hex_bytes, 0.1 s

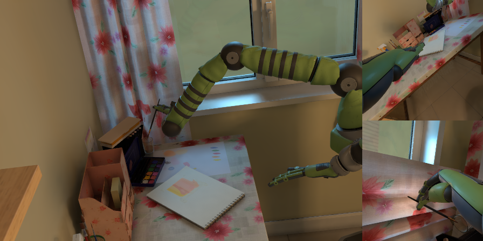R -235 931 1783, -65 -5 76, 64 51 58, 1, tips 14 33 146, 23 50 143, 6 50 144. L 284 1006 1175, -20 98 6, 94 21 -26, 31, tips 63 -122 85, 27 -162 112, 4 -174 118. Camera 1125, -7 49 87, 99 14 0

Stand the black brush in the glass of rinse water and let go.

79D8237FB800800800FFF800800800800800800800800800800800800800800800BC0800800800800800800800800800
